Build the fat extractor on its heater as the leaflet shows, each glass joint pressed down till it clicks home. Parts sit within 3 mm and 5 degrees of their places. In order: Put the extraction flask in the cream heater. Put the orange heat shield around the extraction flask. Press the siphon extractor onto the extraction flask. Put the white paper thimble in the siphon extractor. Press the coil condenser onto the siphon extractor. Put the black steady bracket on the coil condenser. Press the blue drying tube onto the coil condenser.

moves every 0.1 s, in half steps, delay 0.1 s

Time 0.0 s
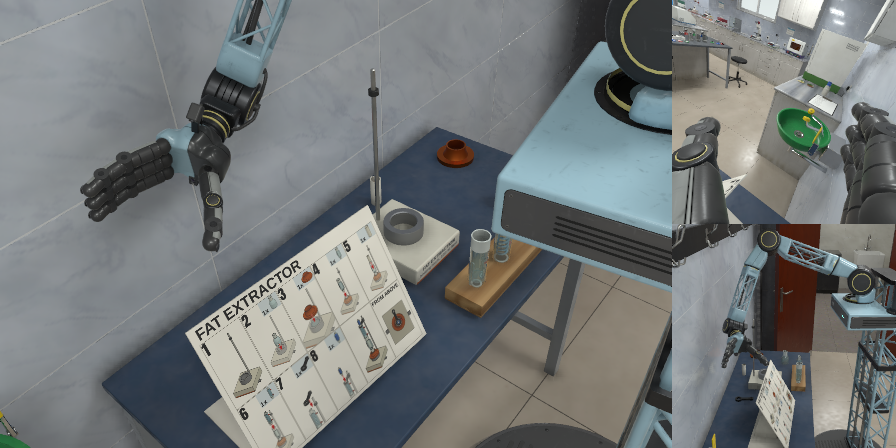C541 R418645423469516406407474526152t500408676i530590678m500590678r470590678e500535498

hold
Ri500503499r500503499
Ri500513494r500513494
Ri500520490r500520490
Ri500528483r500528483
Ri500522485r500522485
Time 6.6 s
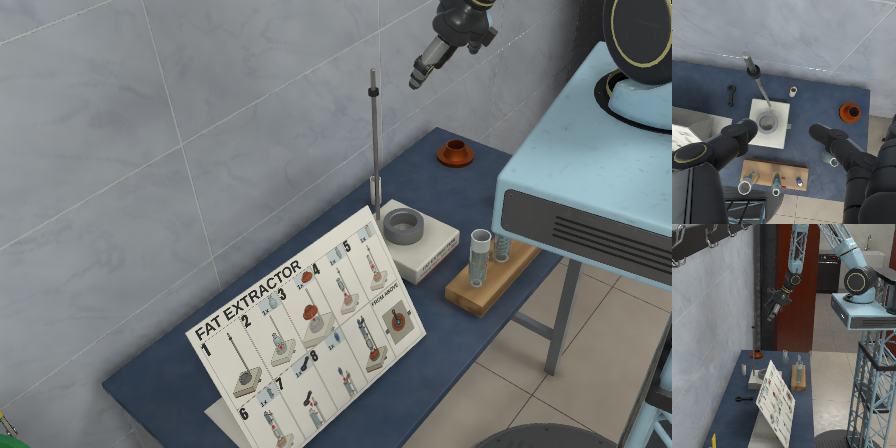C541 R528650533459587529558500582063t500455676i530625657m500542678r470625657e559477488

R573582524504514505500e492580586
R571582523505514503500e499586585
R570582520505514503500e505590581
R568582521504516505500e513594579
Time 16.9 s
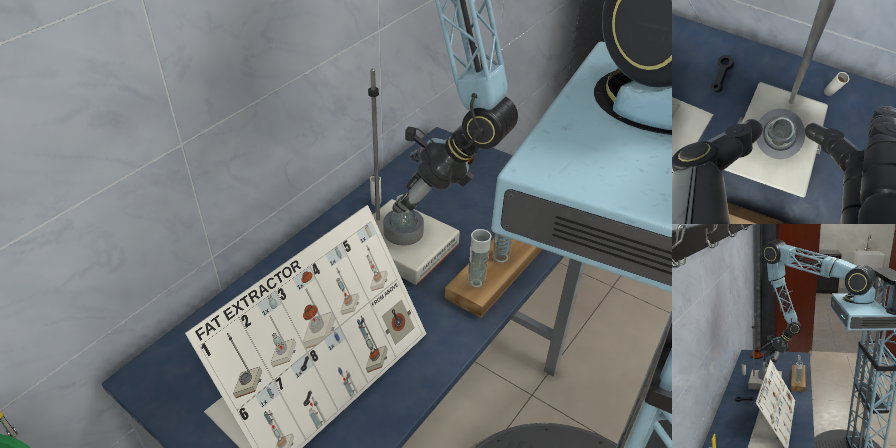C541 R517718524447580528542497591055t500459675i530614666m500538678r470614666e530552526

R526476545499506502500t500488501i500505496m500511501r500505496
R533484562499510502500t500490500i500505496m500509500r500505496
R539488576499512502500t500494500m500506500
R543492583500514500500i500505496r500505496e553486516
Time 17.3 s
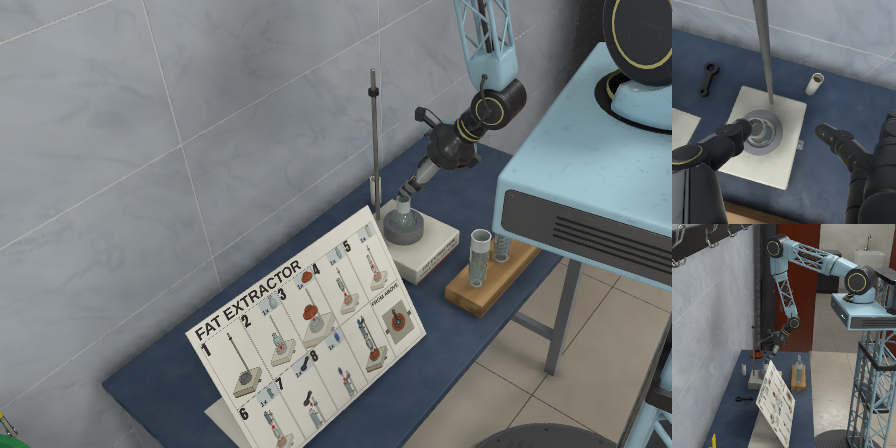C541 R523713534448580530548498588080t500447676i530621661m500550678r470621661e538545527

R544498585502516501500
R544502585502516501500
R541506582499516502500
R538508578499516502500e542506515
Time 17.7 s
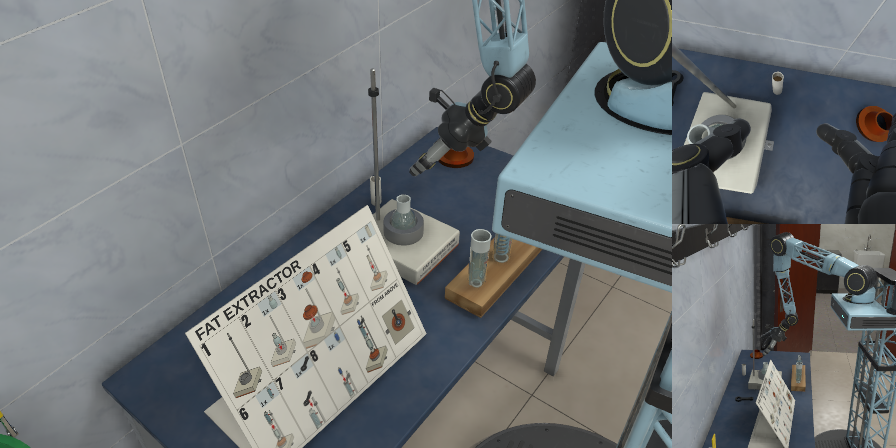C541 R531713550450579536556498583083t500446676i530624657m500552678r470624657e548544530

R542514580500518500500e544514516
R541518582502518501500
R540522579502518501500
R541526577502518501500
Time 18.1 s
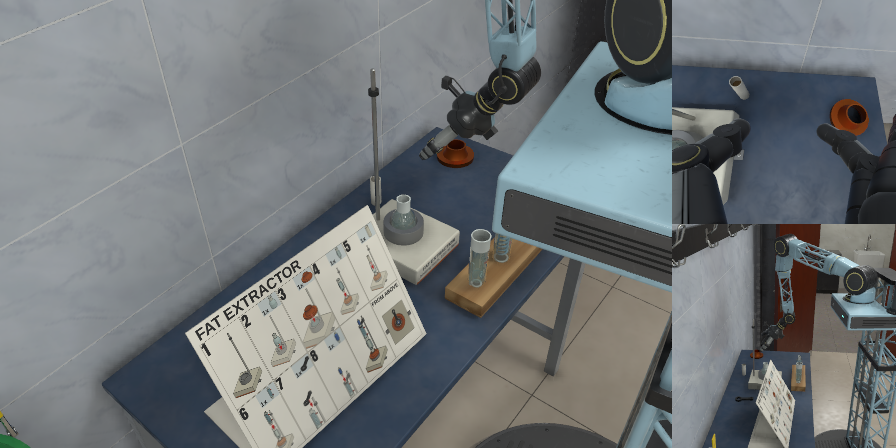C541 R541716570454579542567499574083t500446676i530625657m500552678r470625657e557546534

R540530579502518501500
R540534579502518501500e533540515
R538538578502518501500e536542514
R539540576500518500500
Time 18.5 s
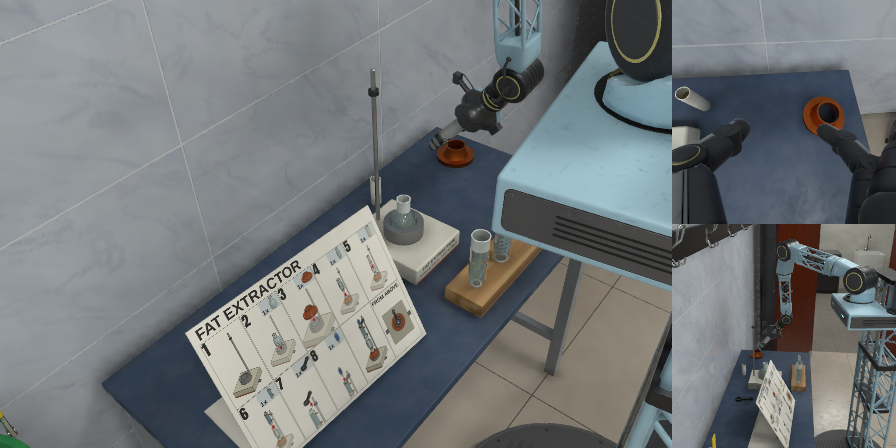C541 R548722585459578547575500567083t500446676i530625657m500552678r470625657e564554537

R539544576500516500500
R539546574502514501500
R531546563503512499500
R522542549503510499500
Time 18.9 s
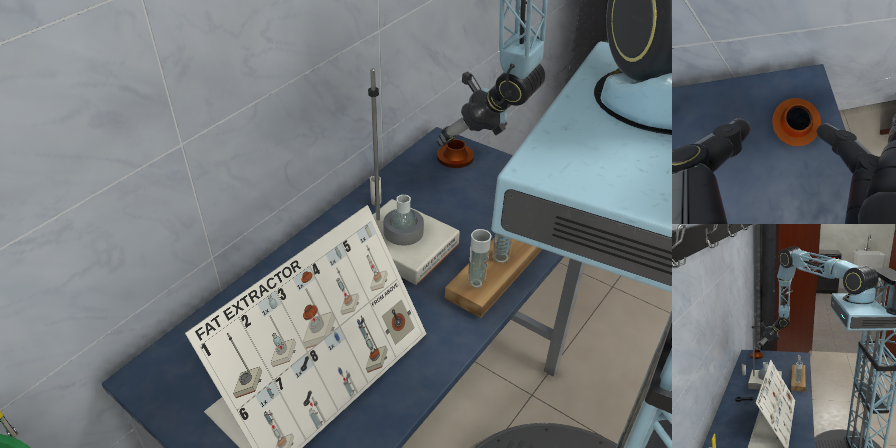C541 R557733603464578552582501557083t500446676i530625657m500552678r470625657e571565539

R506538532e512548504
R497534519e507540504
R495520509e497522501
hold
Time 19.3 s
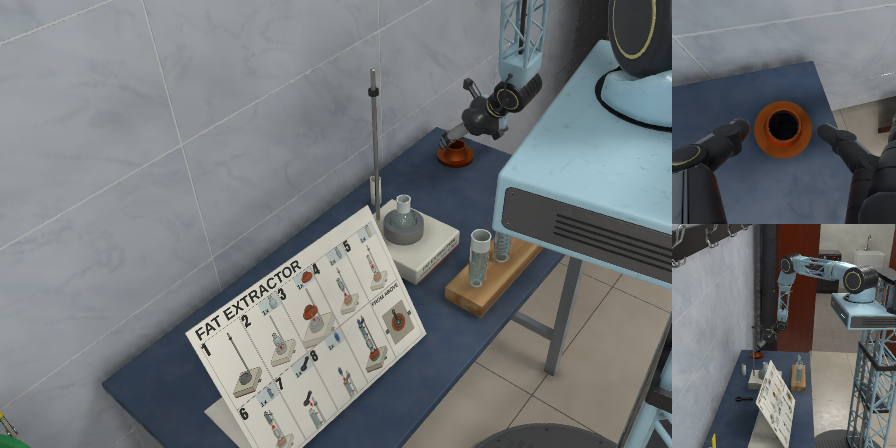C541 R559741609466577553584500554083t500446676i530625657m500552678r470625657e574575540

hold
hold
R496518507t500502500m500498500
R493536514t500506500m500495500
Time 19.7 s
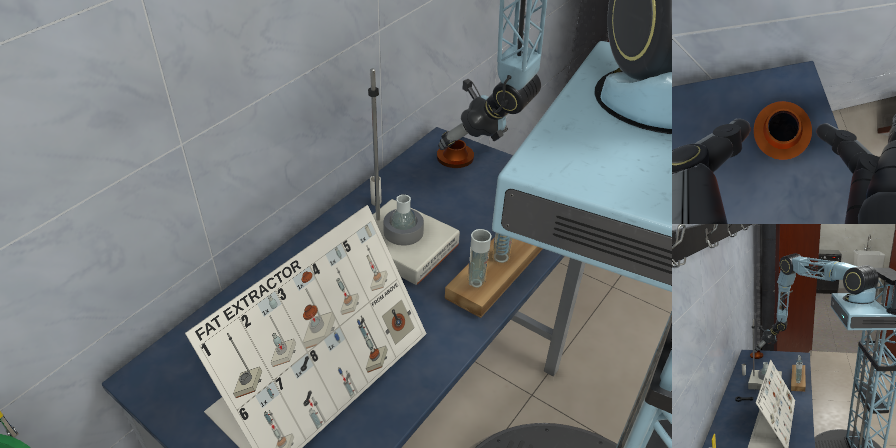C541 R558741610466577553584500554083t500446676i530625657m500552678r470625657e574576540

R492544512t500509500m500491500
R496534507t500511500m500489500
R499520502t500512500m500488500
Rt500512500m500488500
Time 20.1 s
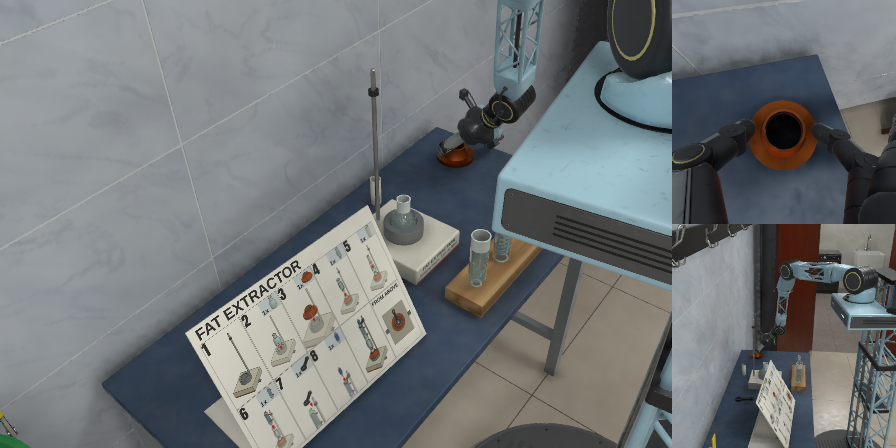C541 R557749612466577553584500554065t500455676i530625657m500543678r470625657e574585540

Rt500512500m500488500
Rt500502500m500496500
Rt500510498i500496503m500484496r500496503
Rt500520494i500493506m500468489r500493506
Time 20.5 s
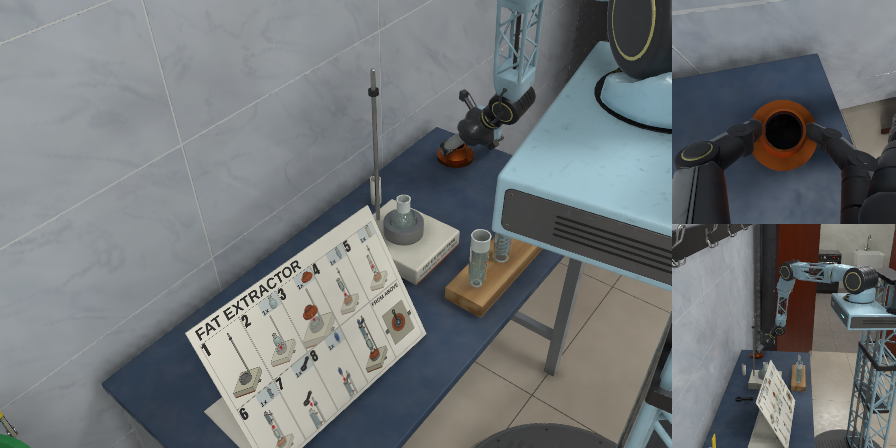C541 R557749612466577553584500554049t500462676i530625657m500535678r470625657e573585540

Rt500528491i500493506m500459483r500493506
Ri500492506m500461484r500492506
Rt500529490i500492506m500459483r500492506
Ri500492506r500492506
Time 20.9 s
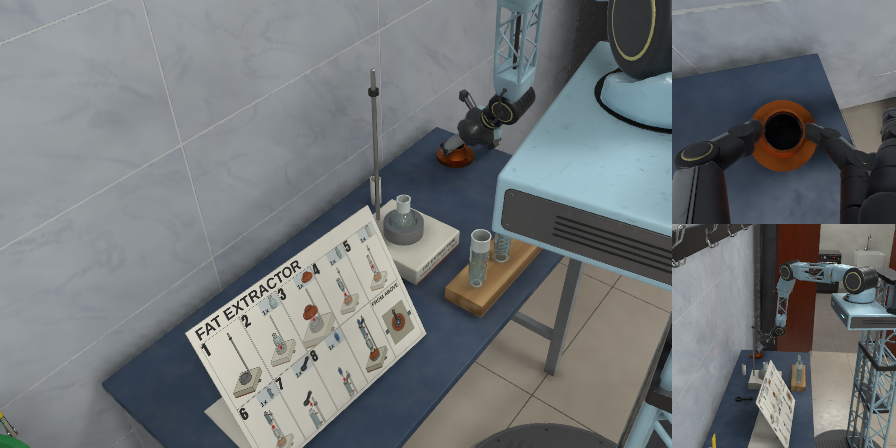C541 R557749612466577553584500554045t500464676i530615664m500532678r470615664e573585540

Ri500492505r500492505
Ri500492505r500492505
Ri500492505r500492505
R500496500i500492505r500492505
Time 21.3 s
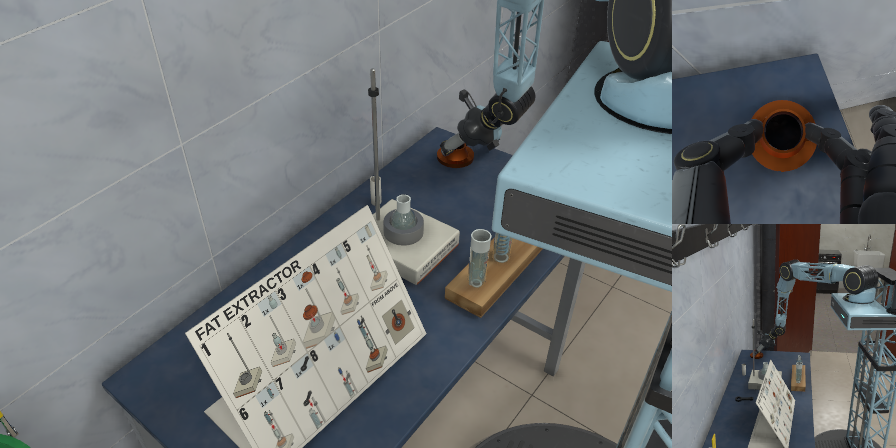C541 R557749612466577553584500554045t500464675i530606671m500533678r470606671e573585540

R500488500
R500478500
R498468499
R499462497
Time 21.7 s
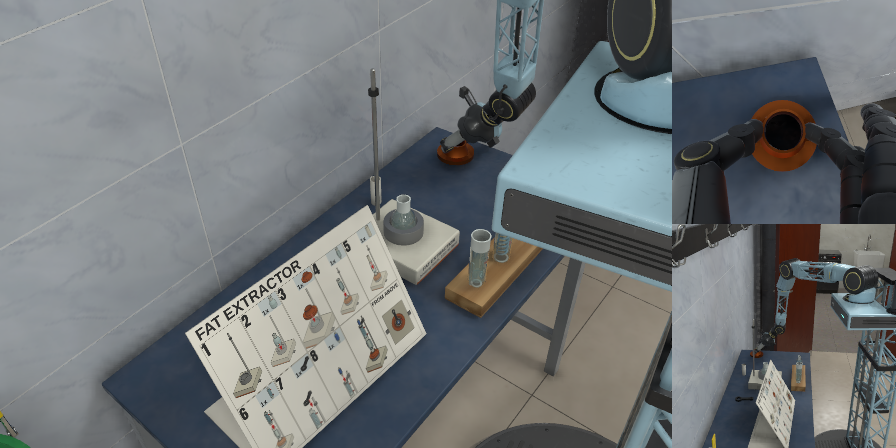C541 R557747612466577554584500554045t500464675i530599675m500533678r470599675e573583540

R500462500
R501470498
R499482502
hold
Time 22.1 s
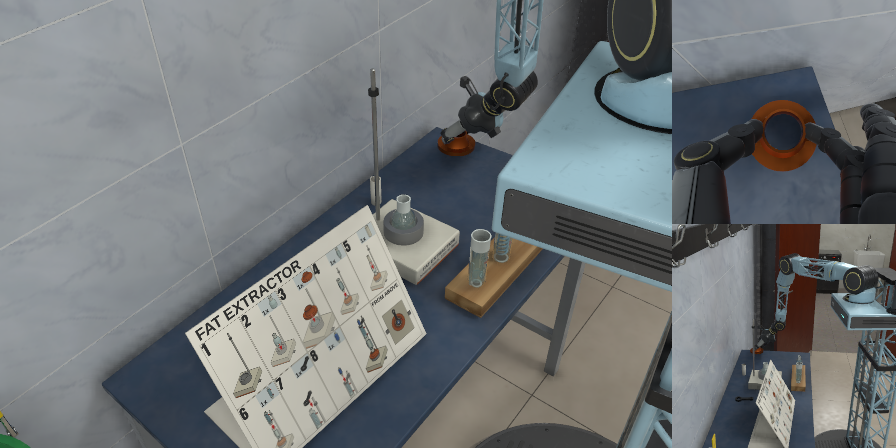C541 R557739612466577554584500554045t500464675i530599675m500533678r470599675e572576540

hold
hold
R500486491e507484504
R497472480500498500500e504468500
R494460463500494500500e495452497
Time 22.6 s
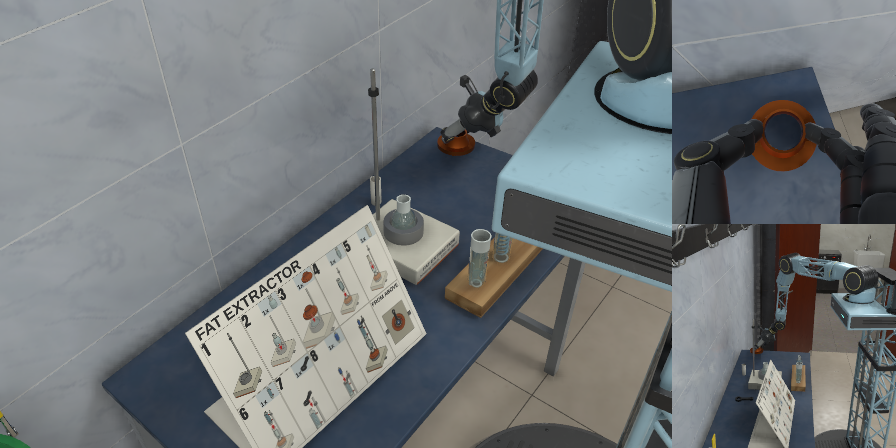C541 R557739612466577553584500554045t500464675i530599675m500533678r470599675e573574540

R491458444499492502500
R487454433499490502500
R484450426500488500500
R480452420498486499500
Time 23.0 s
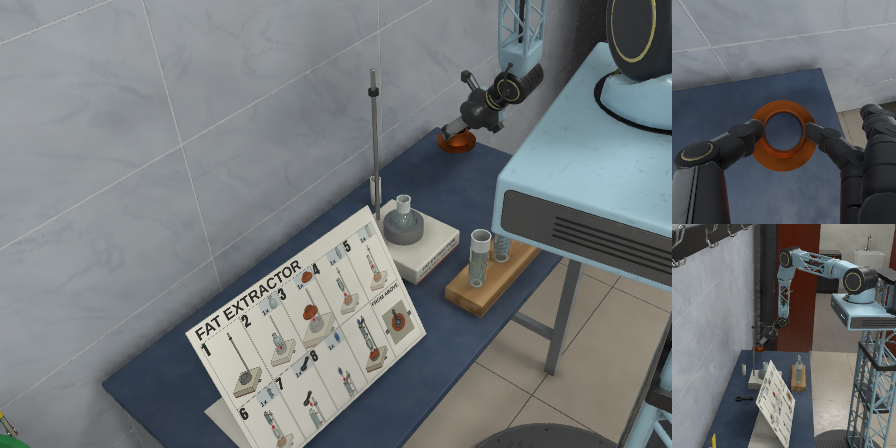C541 R556731603463577552582500557045t500464675i530599675m500533678r470599675e571564539

R478452417498484499500e489446490
R476454416499482502500
R473456417499482502500
R469462416499482502500
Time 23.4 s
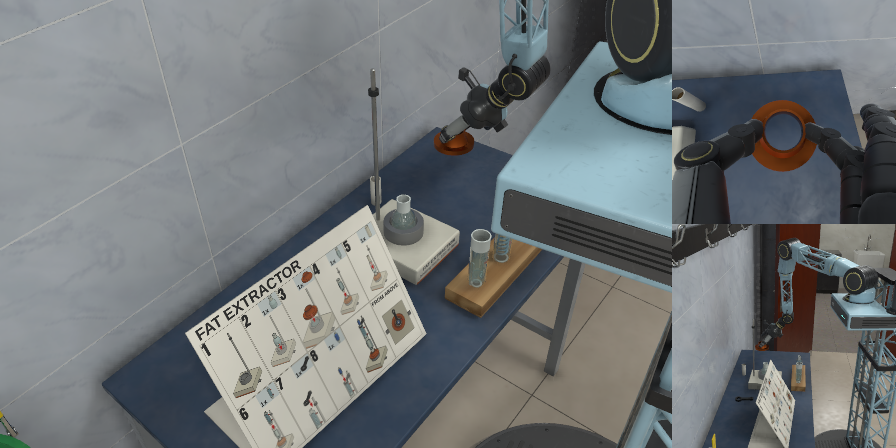C541 R551719584458577548575499566045t500464675i530599675m500533678r470599675e567552537

R464464416499482502500
R465468419500482500500e480466487
R464472421498482499500
R462476424499482502500
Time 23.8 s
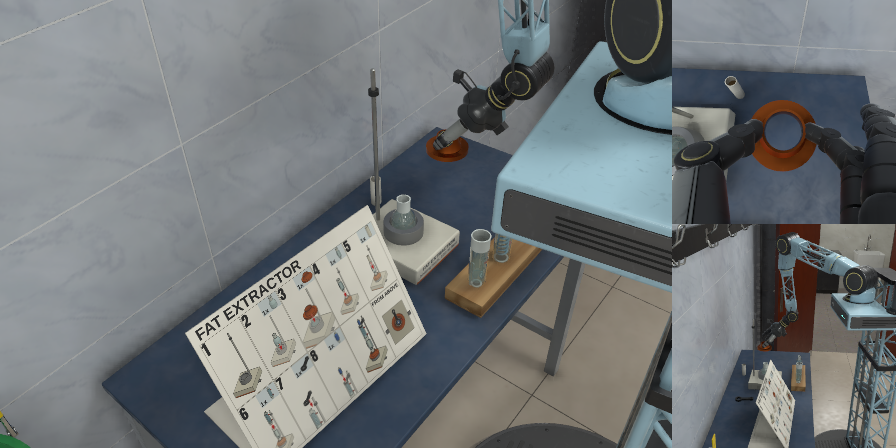C541 R544712566453577542566499575045t500464675i530599675m500533678r470599675e561543534

R460480425499482502500
R457482426499484502500
R453484426500484500500e466486487
R447488423500484500500e466490487
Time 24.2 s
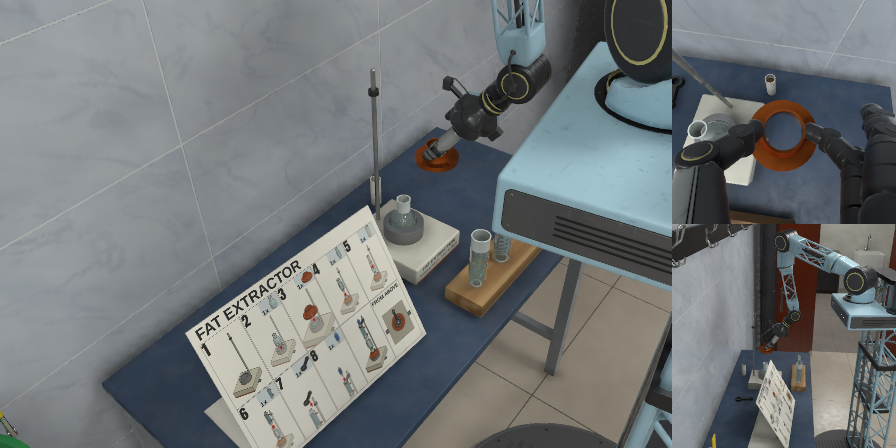C541 R536707550448577536556500583045t500464675i530599675m500533678r470599675e554539531

R444492422497486501500
R443496423497486501500
R444498430500488500500
R452502444500490500500
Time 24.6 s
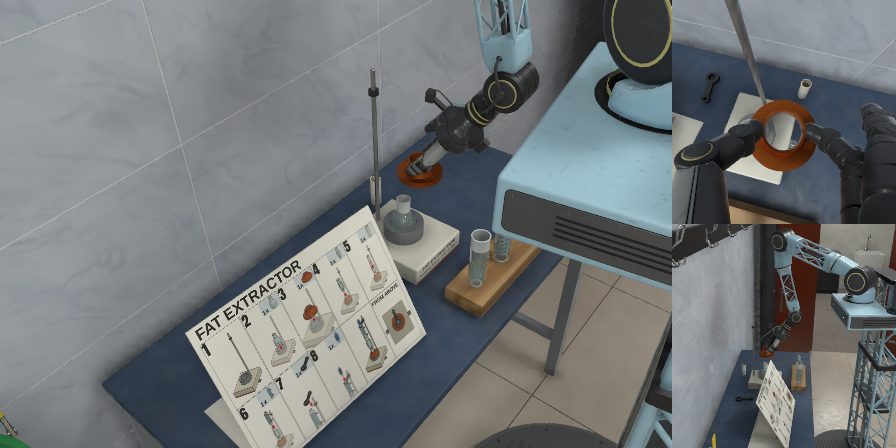C541 R524705534444578530547500588045t500464675i530599675m500533678r470599675e545538528

R464506457499494502500e472512493
R479518476499496502500e486522502
R492526489e492528507
R497518496e497520505
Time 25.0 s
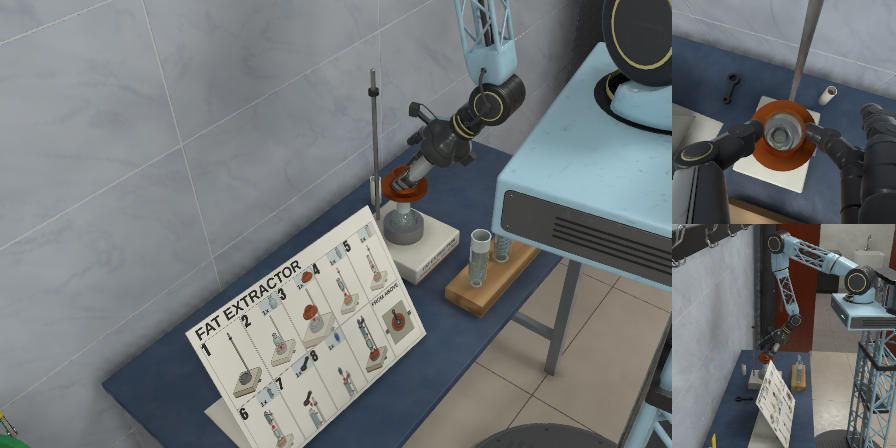C541 R517707524443577527543500590045t500464675i530599675m500533678r470599675e538541526

R500506500
hold
hold
R500516500
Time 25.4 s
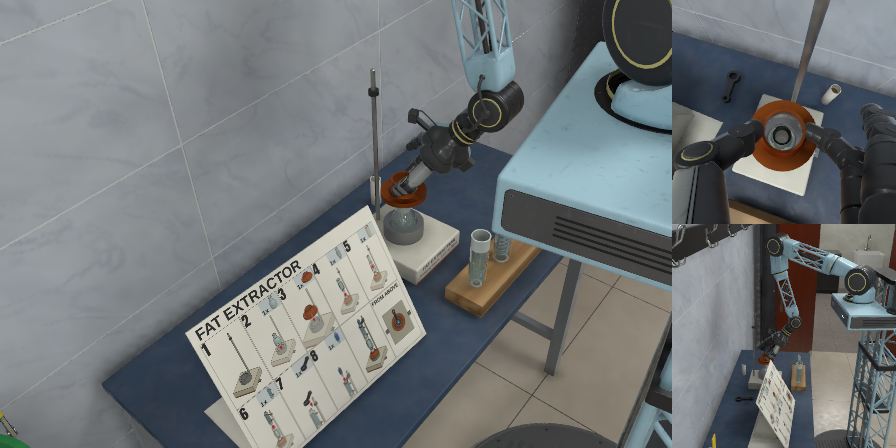C541 R516709524443577527543500590045t500464675i530599675m500533678r470599675e537543526

R499534497
R499552497
R500560500e492562512
R500560500e495562511
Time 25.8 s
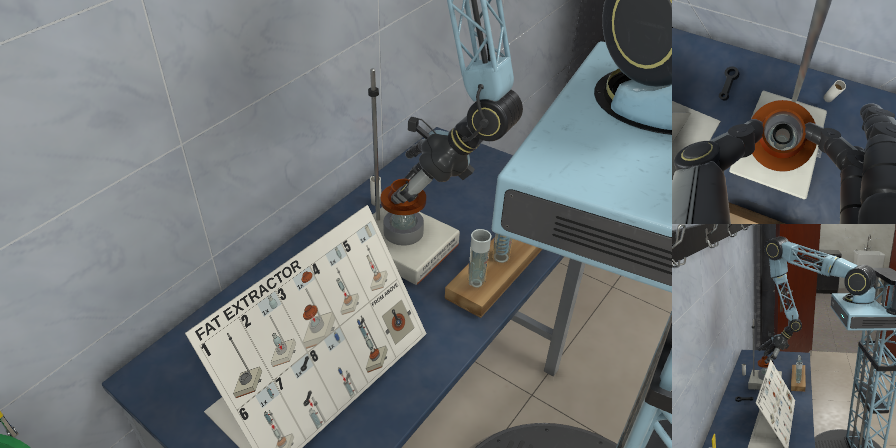C541 R516716524443577527543500590045t500464675i530599675m500533678r470599675e536550528

R500554500e498560508
R501542498501500498500e500546504
R501528498
R501518498
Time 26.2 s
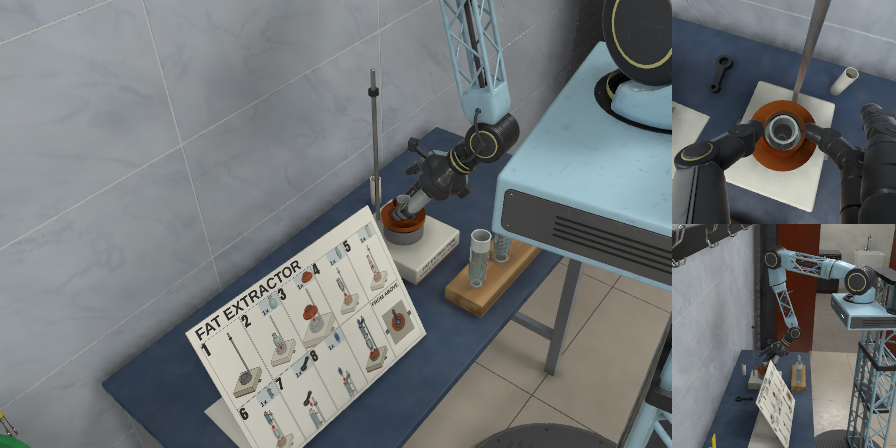C541 R516727524443577527543500591045t500464675i530599675m500533678r470599675e536562530

R500514500
R500510500
hold
hold
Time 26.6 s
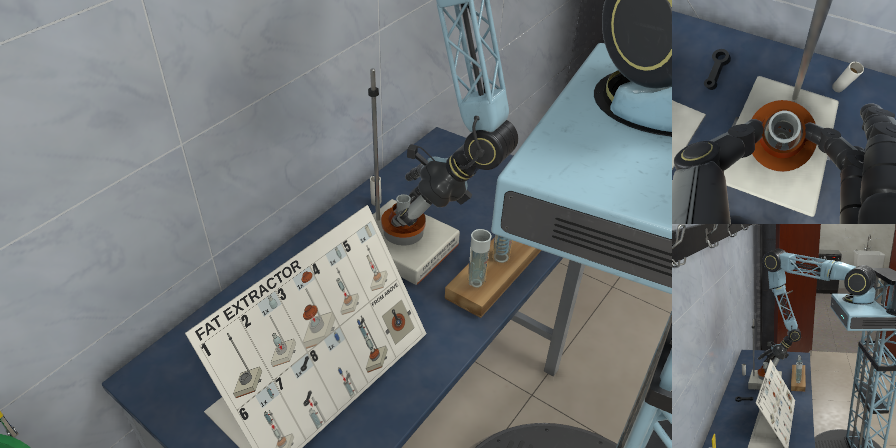C541 R516730524443578527542500591045t500464675i530599675m500533678r470599675e535565530

R500504500
R500506500
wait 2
Rt500514497m500478494
R500502500t500499500m500499500
Rm500500501
Rm500501500
R500502500t500500499
